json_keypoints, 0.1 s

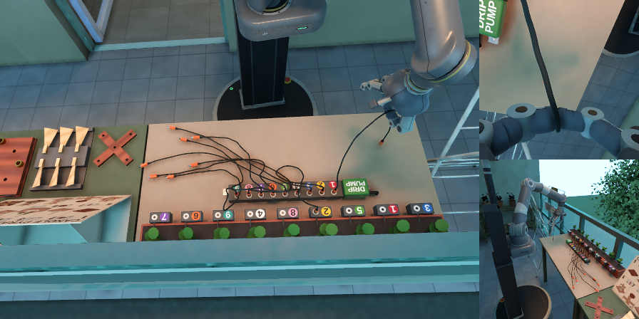R 541 248 257, -19 5 -98, -97 -16 18, 0, tips 0 -11 157, 30 95 176, 0 5 159, -30 95 176. Base. Camera 961 -172 1009, -42 0 -91, 13 99 -7
{"arm": {"points": [563.2, 241.4, 374.7, 550.5, 249.2, 255.2, 531.1, 246.0, 258.8], "thumb": [0.0, -11.2, 157.0], "index": [30.3, 94.6, 176.1], "middle": [0.0, 5.0, 159.2], "ring": [-30.3, 94.5, 176.2]}, "base": [0.0, 0.0, 0.000]}

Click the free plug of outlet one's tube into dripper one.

{"arm": {"points": [555.3, 237.7, 346.9, 550.7, 249.2, 227.1, 530.9, 249.0, 229.5], "thumb": [0.0, 4.1, 146.8], "index": [30.3, 94.8, 176.3], "middle": [0.0, -19.9, 140.9], "ring": [-30.3, 94.4, 176.7]}}
